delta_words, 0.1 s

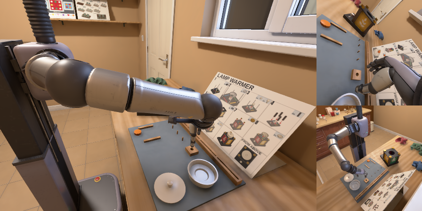R 133 344 410, -1 100 0, 22 0 98, 55, tips 13 5 105, 17 73 106, 3 72 106, -11 71 103. Base. Camera 458, 1 47 88, 100 -2 0

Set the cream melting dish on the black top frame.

R right 14 down 12 near 43 cw 11 open 26t500477494i500528491m500528493r500526495
